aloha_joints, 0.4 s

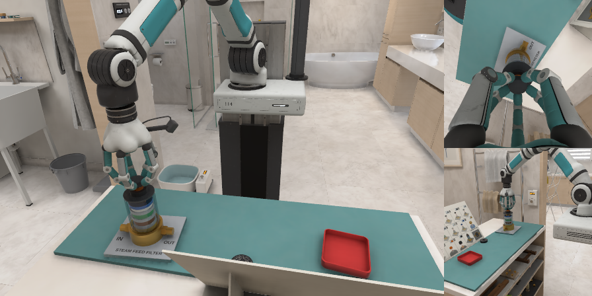R joints 17 36 87 0 57 9, 635 -179 196, 0 0 -100, 90 -45 0, 30, tips 0 -23 145, 22 -7 146, 13 18 146, -14 18 146, -22 -7 146. Torso joints 753. Base. Camera 1131 152 553, -86 -21 -46, -22 98 -4
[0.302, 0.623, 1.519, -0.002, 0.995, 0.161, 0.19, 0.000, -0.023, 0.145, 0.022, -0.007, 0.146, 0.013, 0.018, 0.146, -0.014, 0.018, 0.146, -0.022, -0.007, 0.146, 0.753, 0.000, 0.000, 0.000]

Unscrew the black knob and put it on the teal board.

[0.304, 0.625, 1.514, 0.001, 0.999, -0.689, 0.10, 0.000, -0.010, 0.138, 0.003, -0.001, 0.135, 0.003, 0.003, 0.136, -0.002, 0.002, 0.135, -0.002, 0.000, 0.135, 0.753, 0.000, 0.000, 0.000]
